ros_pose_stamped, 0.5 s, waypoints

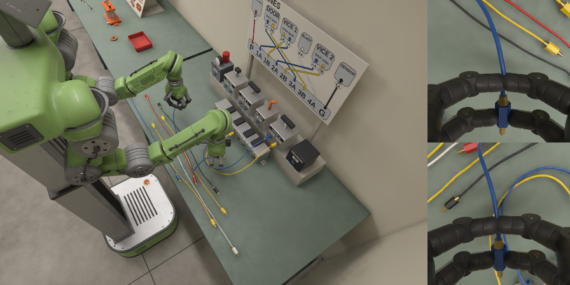R 429 -281 134, 0 0 -100, 53 85 0, 0, tips 18 -6 130, 18 5 130, -18 12 129, -18 -12 129. L 430 51 135, 0 0 -100, -53 85 0, 0, tips 19 9 129, 18 -2 130, -18 -7 129, -18 16 128. Base. Camera 138 -696 1049, 30 45 -84, 85 -53 2
right_pose: {position: {x: 0.4292, y: -0.2806, z: 0.1336}, orientation: {x: -0.275, y: -0.961, z: 0.000, w: 0.000}}
right_gripper: {position: 0.0000}
right_thumb: {thumb_x: 0.0179, thumb_y: -0.0062, thumb_z: 0.1299}
right_index: {index_x: 0.0184, index_y: 0.0046, index_z: 0.1301}
right_middle: {middle_x: -0.0184, middle_y: 0.0119, middle_z: 0.1291}
right_ring: {ring_x: -0.0184, ring_y: -0.0117, ring_z: 0.1294}
left_pose: {position: {x: 0.4303, y: 0.0513, z: 0.1349}, orientation: {x: -0.275, y: 0.961, z: -0.001, w: 0.000}}
left_gripper: {position: 0.0000}
left_thumb: {thumb_x: 0.0192, thumb_y: 0.0086, thumb_z: 0.1293}
left_index: {index_x: 0.0184, index_y: -0.0023, index_z: 0.1295}
left_middle: {middle_x: -0.0184, middle_y: -0.0074, middle_z: 0.1291}
left_ring: {ring_x: -0.0184, ring_y: 0.0160, ring_z: 0.1284}
base: {forward: 0.0000, left: 0.0000, turn_left: 0.000}

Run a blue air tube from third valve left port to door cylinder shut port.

right_pose: {position: {x: 0.4287, y: -0.2804, z: 0.1339}, orientation: {x: -0.276, y: -0.961, z: 0.000, w: 0.000}}
right_gripper: {position: 0.0003}
right_thumb: {thumb_x: 0.0180, thumb_y: 0.0118, thumb_z: 0.1149}
right_index: {index_x: 0.0184, index_y: -0.0234, index_z: 0.1059}
right_middle: {middle_x: -0.0184, middle_y: -0.0144, middle_z: 0.1097}
right_ring: {ring_x: -0.0184, ring_y: 0.0154, ring_z: 0.1089}
left_pose: {position: {x: 0.4298, y: 0.0515, z: 0.1352}, orientation: {x: -0.275, y: 0.961, z: -0.001, w: 0.001}}
left_gripper: {position: 0.0001}
left_thumb: {thumb_x: 0.0186, thumb_y: -0.0091, thumb_z: 0.1161}
left_index: {index_x: 0.0184, index_y: 0.0238, index_z: 0.1066}
left_middle: {middle_x: -0.0184, middle_y: 0.0186, middle_z: 0.1080}
left_ring: {ring_x: -0.0184, ring_y: -0.0097, ring_z: 0.1110}
base: {forward: 0.0064, left: 0.0108, turn_left: 0.000}
